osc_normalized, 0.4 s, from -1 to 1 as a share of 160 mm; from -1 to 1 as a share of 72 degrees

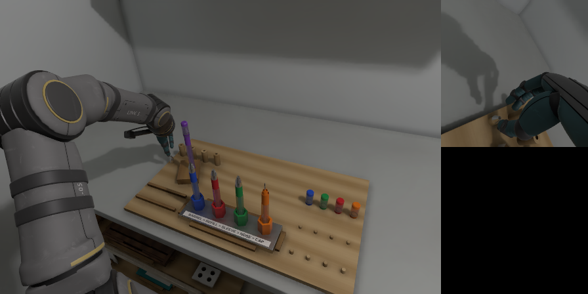R 533 275 864, 0 0 -100, 87 50 0, 24, tips 12 21 104, 20 58 105, 6 58 105. Base. Camera 23 -215 1354, 69 42 -59, 46 -89 -9

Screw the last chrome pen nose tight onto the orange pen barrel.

[-0.008, -0.006, -0.065, -0.001, 0.006, -0.007, 0.39, 0.000, 0.000, 0.000, 0.000, 0.000, 0.000, 0.000, 0.000, 0.000, 0.000, 0.000, 0.000]
